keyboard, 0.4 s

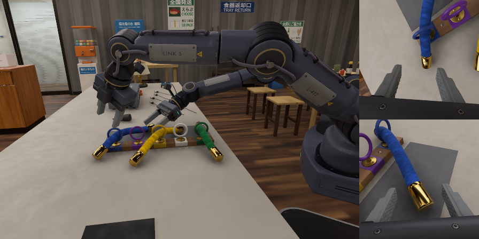R -122 309 826, -75 49 -45, -53 -4 85, 70. L -211 198 603, -39 86 32, 76 50 -42, 54. Camera 341, -1 33 94, 100 2 0

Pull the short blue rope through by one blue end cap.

R> d27 r76 w8
